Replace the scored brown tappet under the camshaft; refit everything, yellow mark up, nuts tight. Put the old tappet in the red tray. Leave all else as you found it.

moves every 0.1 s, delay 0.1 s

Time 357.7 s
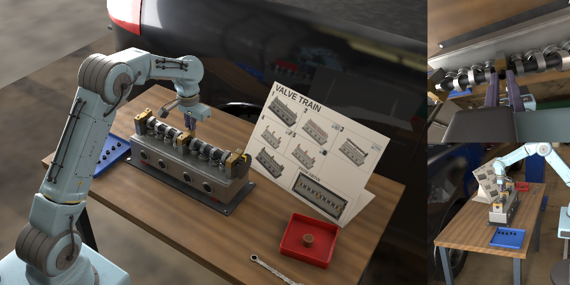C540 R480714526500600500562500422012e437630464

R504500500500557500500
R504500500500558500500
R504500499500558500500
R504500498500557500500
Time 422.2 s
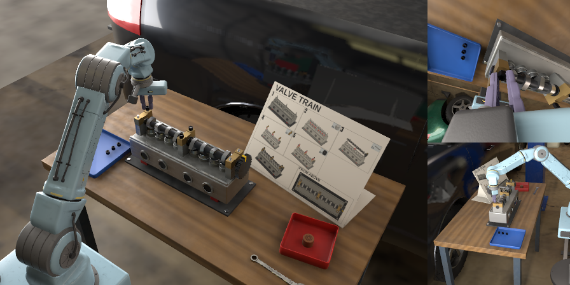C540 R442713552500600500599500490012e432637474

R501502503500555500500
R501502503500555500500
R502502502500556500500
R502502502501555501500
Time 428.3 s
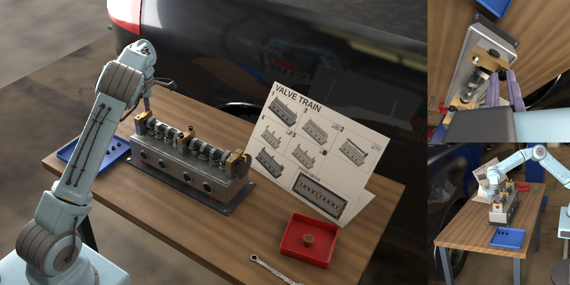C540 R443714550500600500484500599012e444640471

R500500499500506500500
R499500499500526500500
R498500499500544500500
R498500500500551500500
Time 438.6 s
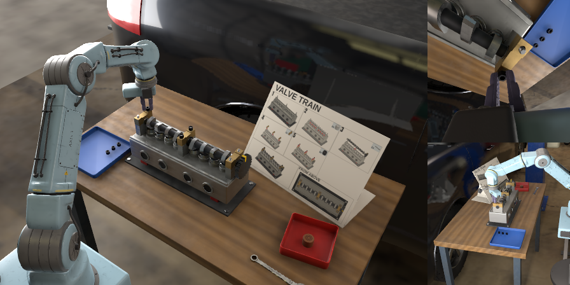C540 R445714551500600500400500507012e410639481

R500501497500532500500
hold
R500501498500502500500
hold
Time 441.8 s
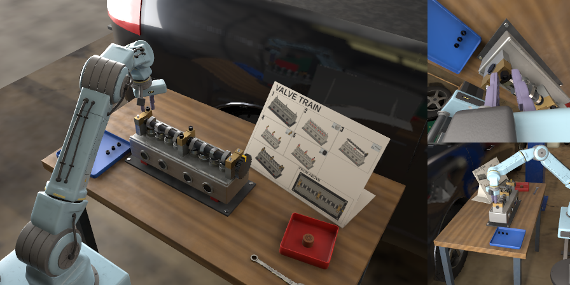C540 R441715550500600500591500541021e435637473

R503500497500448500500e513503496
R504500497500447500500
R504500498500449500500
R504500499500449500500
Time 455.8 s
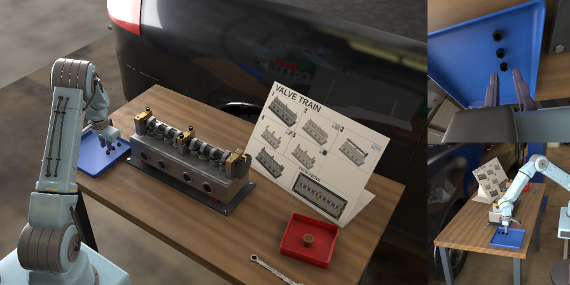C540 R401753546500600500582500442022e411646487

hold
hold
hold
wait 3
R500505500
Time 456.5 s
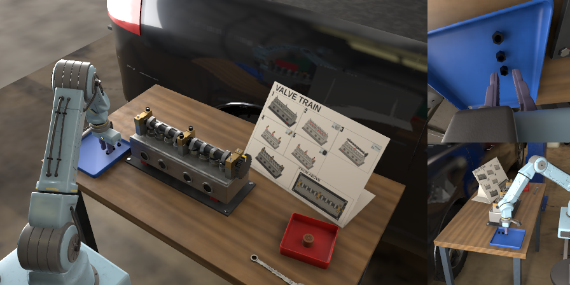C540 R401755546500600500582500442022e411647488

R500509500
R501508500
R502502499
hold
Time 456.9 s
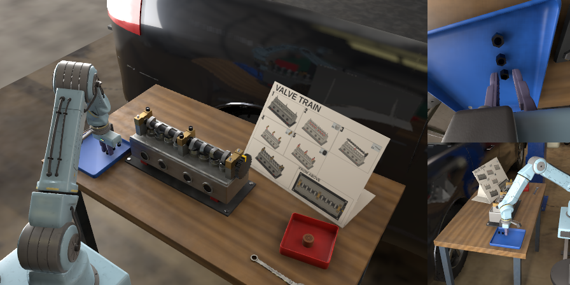C540 R401757546500600500582500443022e411648489

hold
hold
R500500500500500500478
hold
hold
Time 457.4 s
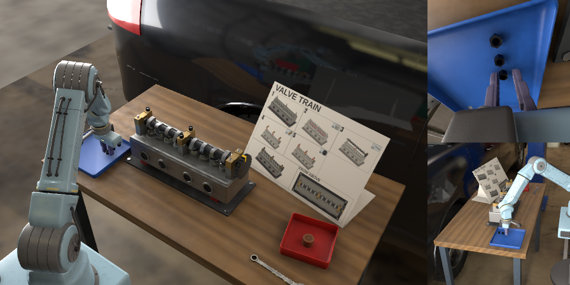C540 R402757546500600500582500442020e412648489

hold
hold
hold
R500497500
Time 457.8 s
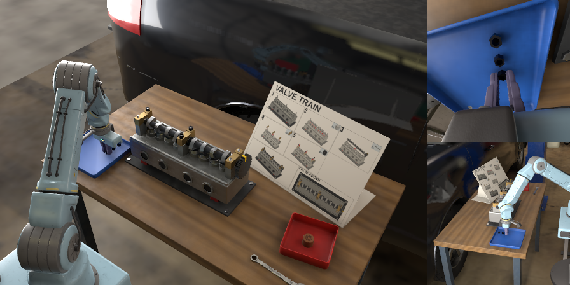C540 R402757546500600500582500442012e412648489

R500491500
R500478499500490500500
R500462499500472500500
R503453498500460500500
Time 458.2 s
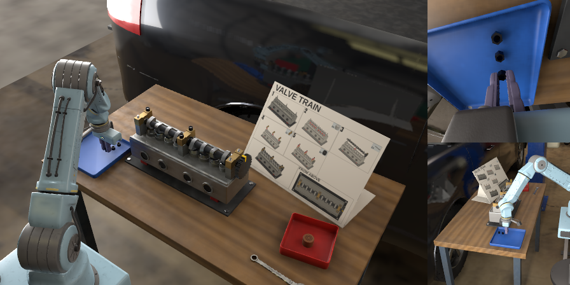C540 R402752546500600500585500448012e412645487

R507451497499455500500
R512455496499456500500e523483480
R518459496500456500500e528486480
R524463496500458500500e526489481
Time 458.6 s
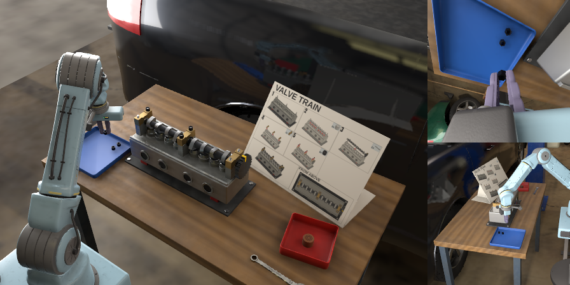C540 R405732544500600500600500509012e420636477

R529467496499459500500e524491482
R533471495499460500500
R536474496500460500500
R537475496500461500500e528499484
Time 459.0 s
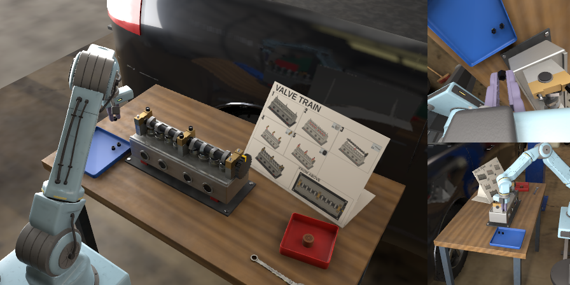C540 R419716542500600500571500571012e433631467

R537476496499462500500e537505485
R536482496499464500500e536508488
R524498497500469500500
R511509499500477500500
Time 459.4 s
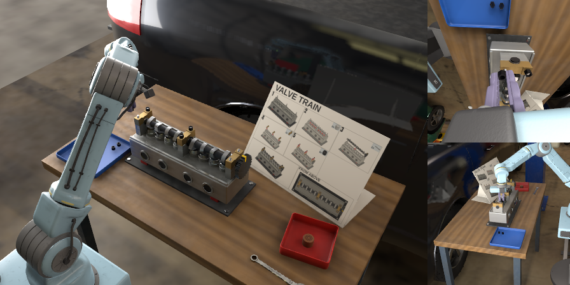C540 R434707540500600500523500597012e447634462

R504507500500489500500
hold
R500500500
R500500501500500500500
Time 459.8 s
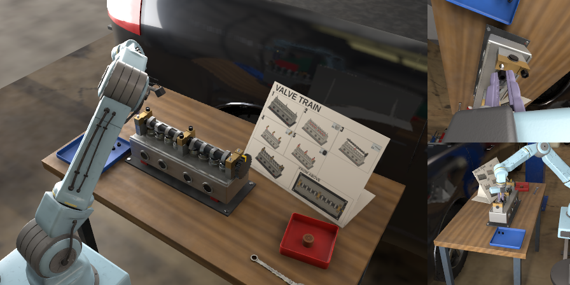C540 R436709540500600500508500600012e448635462

hold
hold
hold
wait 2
R500506499
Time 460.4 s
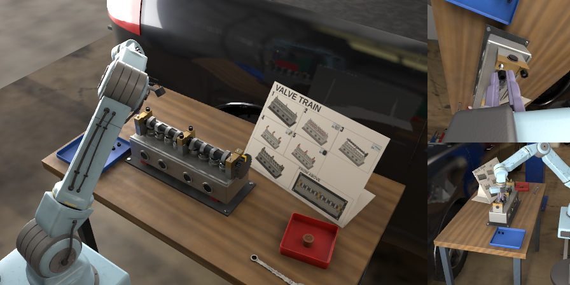C540 R436709540500600500508500600012e448635463

R499512499
R500511500
R500507500
hold
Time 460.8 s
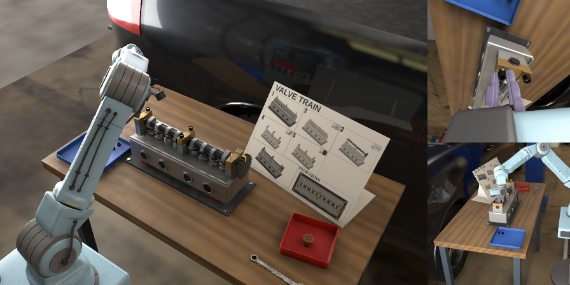C540 R436713540500600500508500600012e449636463

hold
R498502500500522500500e486493501
R497502500500544500500
R497502501500552500500
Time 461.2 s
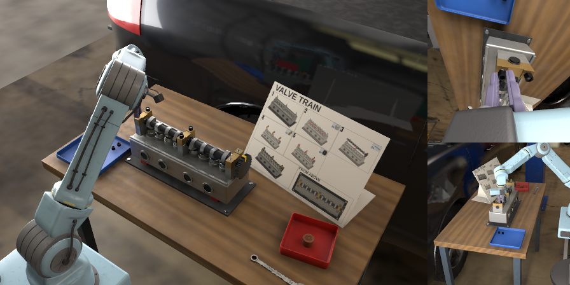C540 R436713540500600500539500592012e444634464

R497502501500552500500
R497502502500553500500
R498502502500555500500
R498502503500556500500
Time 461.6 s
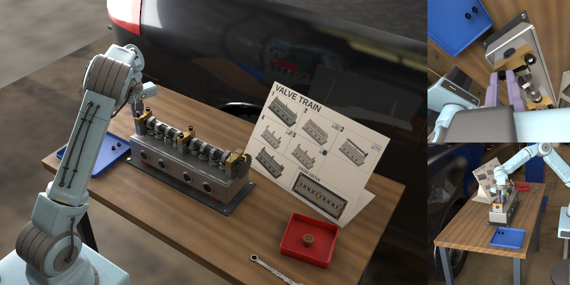C540 R435713541500600500589500547012e439632465

R499502503500555500500
R500502503501556500500
R500502503501555500500
R501502503500555500500e490499504
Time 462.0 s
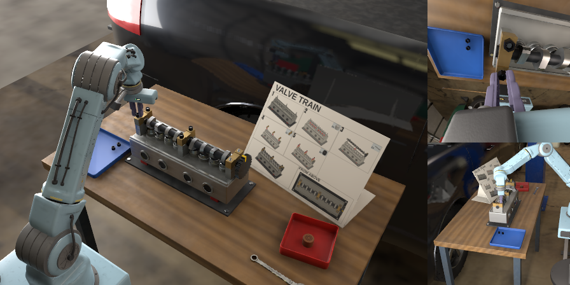C540 R435713542501600500594500466012e433630466

R501502502500555501500
R502502502501555501500
R502502501500556500500
R502502501500555500500
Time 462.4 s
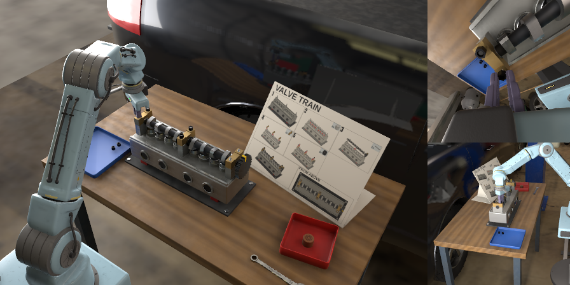C540 R436713543500600500529500404012e426630469

R503502500500555500500
R503502499500556500500
R502502499501555500500
R502502498501556500500
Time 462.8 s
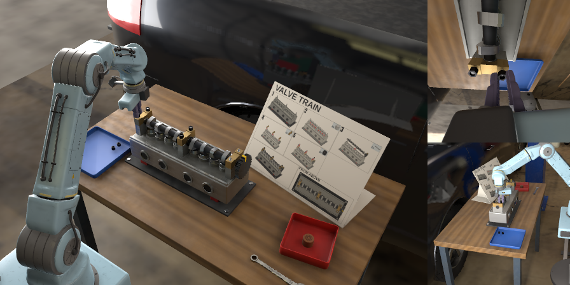C540 R437713543501600500459500409012e422629470

R502502497501556500500
R501502497501556501500e489500501
R501502497501555501500
R500502497500555500500
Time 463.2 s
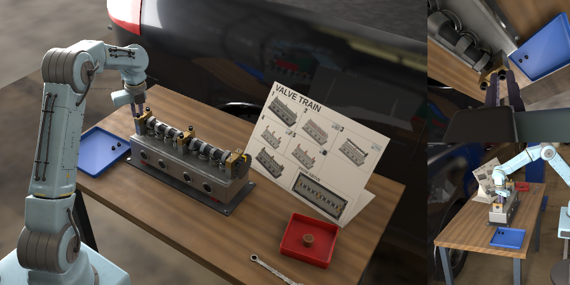C540 R438714542500600500405500470012e416629471

R499502496500554500500
R499502497500537500500
hold
R499502499500503500500
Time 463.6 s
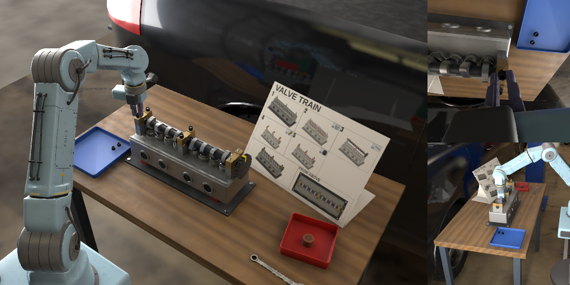C540 R438714541500600500405500531012e410629472

hold
hold
R499502499500500500510
R499502499500500500509
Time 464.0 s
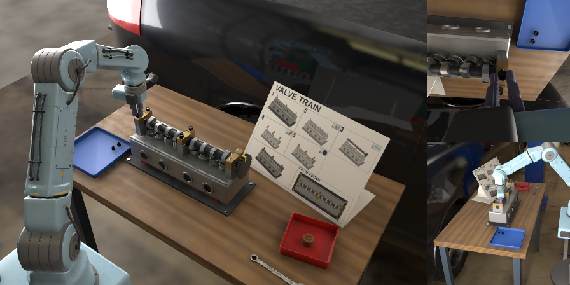C540 R438714541500600500405500532012e410629471

hold
hold
hold
R501499500500495500500
R503499500500488500500
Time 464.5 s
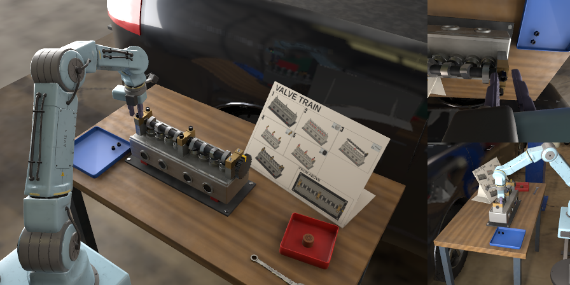C540 R438714541501600500405500531021e410629471

R504499502500473500500
R502500504499456500500
R500500505499447500500
R498500505499444500500e518501498
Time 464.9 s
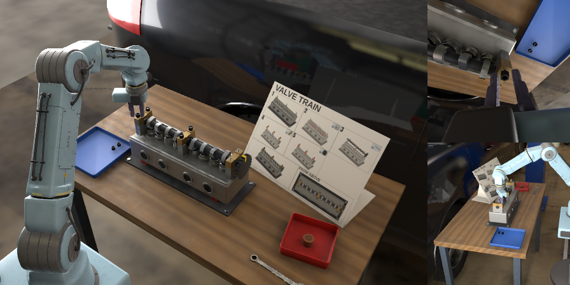C540 R439714542501600500402501482021e415630471

R498500504500444500500
R497500503500445500500
R495500503499444500500
R495500503499445500500
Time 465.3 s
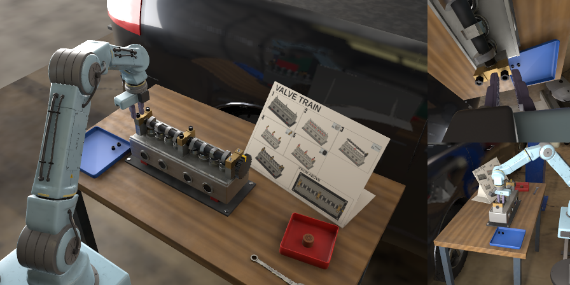C540 R438714543500600500439501421021e420630470

R496501501499445500500
R496500499500445500500
R495500499500445500500
R495500498500444500500
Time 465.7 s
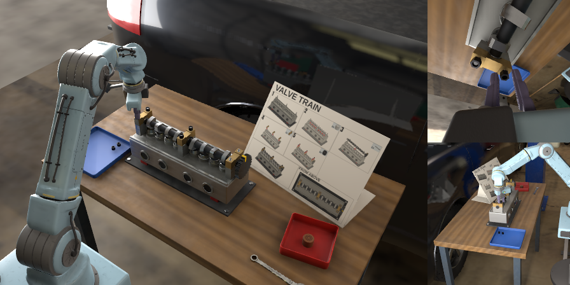C540 R436714544500600500518500402021e425630469

R496500497499445500500e515501496
R497500496499444500500e516501495
R498500496500444500500e514501495
R498500495500444500500e513501494
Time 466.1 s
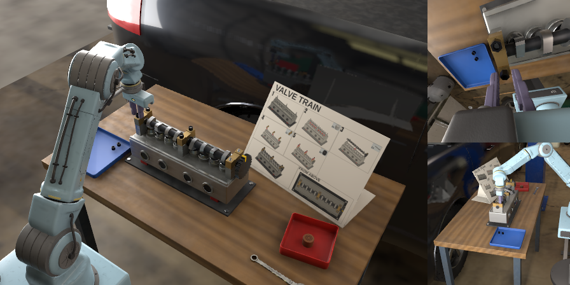C540 R434714543500600500585500447021e431631468

R499500495500445500500e513501494
R501500495500446500500e514502495
R502500495500445500500e515502495
R503500496500446500500e514503496
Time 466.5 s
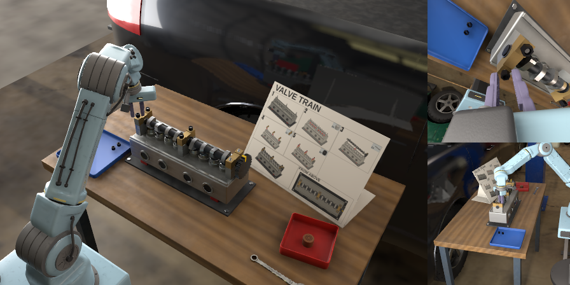C540 R434713540500600500592500538021e439631464

R503500497500448499500e514504496
R503500497500447499500
R504500498499448500500
R505501499499449500500e517508498
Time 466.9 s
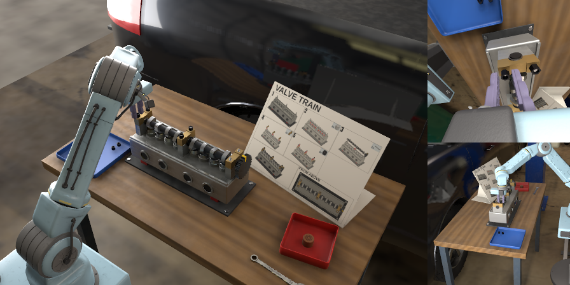C540 R435713539501600500537500593021e445634463

R504501500500457500500e517509499
R502500502500471500500
R500500503500485500500
hold
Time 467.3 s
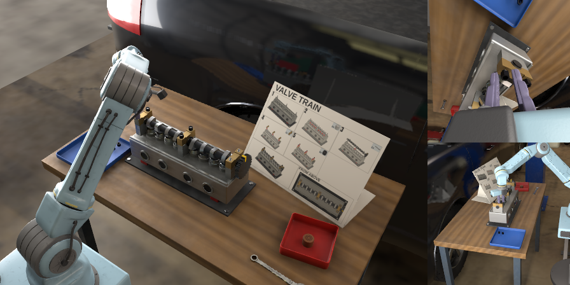C540 R436714539501600500483500599021e449636463

R501500501500499501500
hold
R500500500
R499500499500500500479
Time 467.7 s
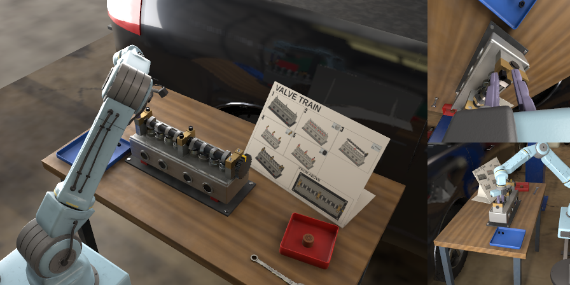C540 R437714540500600500480500598021e450637463

R500500500
hold
hold
hold
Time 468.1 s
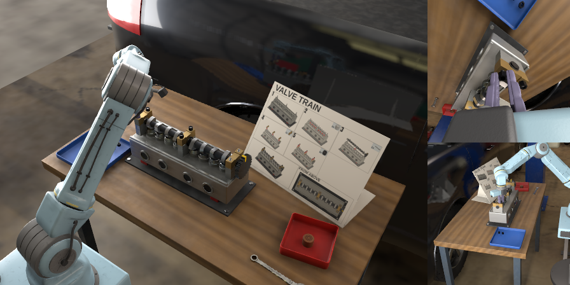C540 R436714540500600500480500598013e450637463

hold
R500500499500511500500
R499500499500531500500
R498500499500547500500
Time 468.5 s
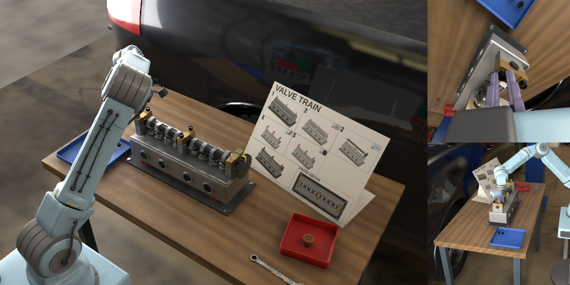C540 R436714540500600500486500599012e449636463

R498500500500553500500
R498500500500553500500
R498500500500553499500e488495502
R499500501500553500500
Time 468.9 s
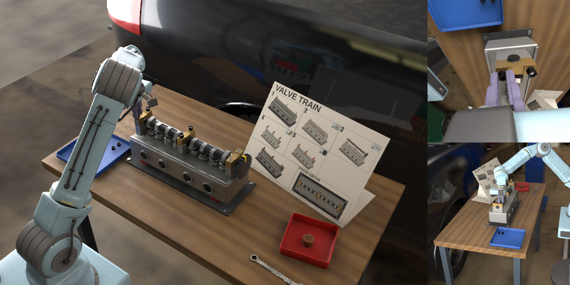C540 R435714540500600500556500583012e444634464

R499500501500553500500
R499500501500554500500
R500500501500555500500
R500500501500555500500
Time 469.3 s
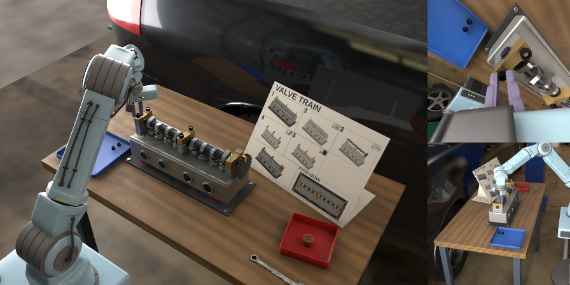C540 R435714542500600501600500508012e437631466

R500500501500556500500
R501500501500556500500
R501500501500556500500
R502500500500555501500e490499503
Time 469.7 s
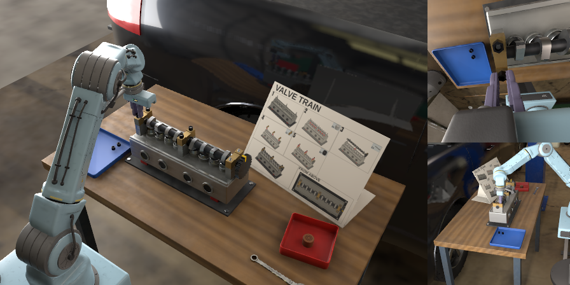C540 R435714543501600501580500440012e432631467

R502500500500556501500
R502500500500556501500
R502500499500556500500
R502500499500556500500
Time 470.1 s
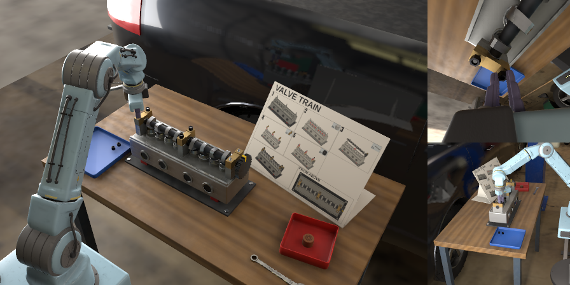C540 R436714543500600500499500400012e425630469

R502500499500555501500
R502500498501555500500
R501500498501556500500e489498501
R501500498501556500500
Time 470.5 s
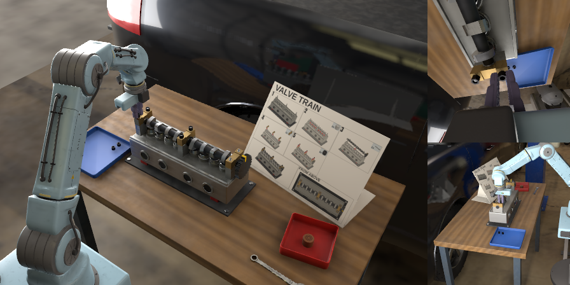C540 R437714543501600500433500426012e420630470

R500500497501557500500
R500500497501557500500
R499500497501553500500
R500500499501534500500
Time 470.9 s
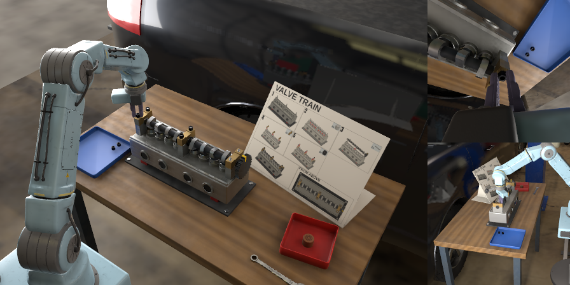C540 R438714541500600499401500513012e413629471

R500500500
hold
R500500500500500500500
hold
hold
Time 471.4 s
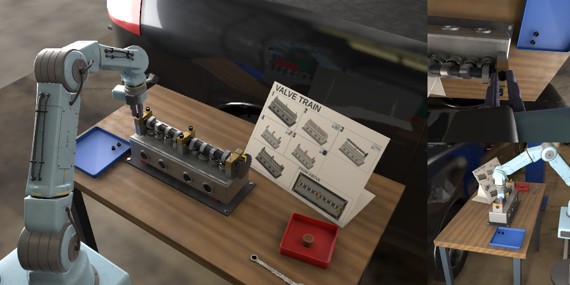C540 R437714541500600500405500532012e412629471

R500500500500500500510
R500500500500500500509
hold
hold
R500500500500499500500
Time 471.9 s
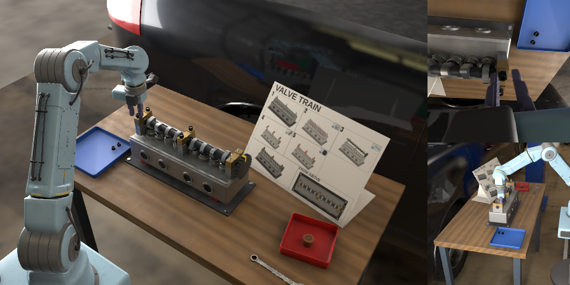C540 R438714541500600500405500532021e412629471

R502501500500494500500
R503501500500486500500
R503501502500469500500
R501500504500454500500
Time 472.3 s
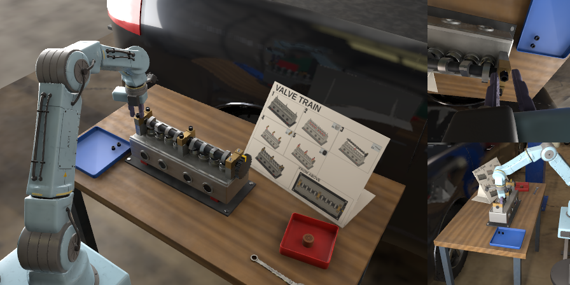C540 R438714541500600500400500508021e414629471

R500500505500446500500
R499500504500445500500e518502498
R498500504499444500500e518502498
R497500504499445500500
